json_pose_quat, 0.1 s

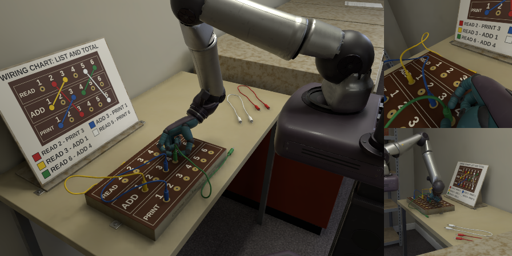R 429 131 56, -35 60 -72, 87 49 -2, 8, tips 18 31 107, 18 63 108, 6 45 63, -10 43 56, -22 42 50. Base. Camera 4 734 612, 44 -73 -52, -85 -52 0
{"arm": {"position": [0.429, 0.131, 0.056], "rotation": [0.328, -0.472, -0.798, -0.183], "gripper": 0.008, "thumb": [0.018, 0.031, 0.107], "index": [0.018, 0.063, 0.108], "middle": [0.006, 0.045, 0.063], "ring": [-0.010, 0.043, 0.056], "little": [-0.022, 0.042, 0.050]}, "base": [0.000, 0.000, 0.000]}

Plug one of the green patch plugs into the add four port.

{"arm": {"position": [0.429, 0.132, 0.060], "rotation": [0.310, -0.473, -0.805, -0.180], "thumb": [0.018, 0.030, 0.106], "index": [0.017, 0.063, 0.107], "middle": [0.006, 0.043, 0.070], "ring": [-0.010, 0.042, 0.061], "little": [-0.022, 0.040, 0.055]}}
